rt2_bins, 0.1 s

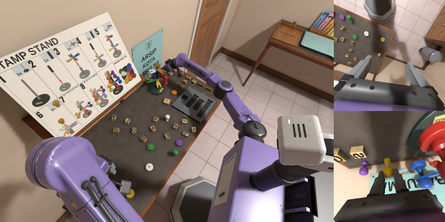R 700 -628 842, 65 -10 -75, 15 99 0, 27. L 493 252 1196, 0 0 -100, 0 100 0, 94. Base. Camera 329 271 1673, 18 -55 -81, -91 -41 8

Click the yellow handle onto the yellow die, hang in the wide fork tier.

0 113 136 137 126 129 139 255 128 128 128 128 128 128 0 128 128 128
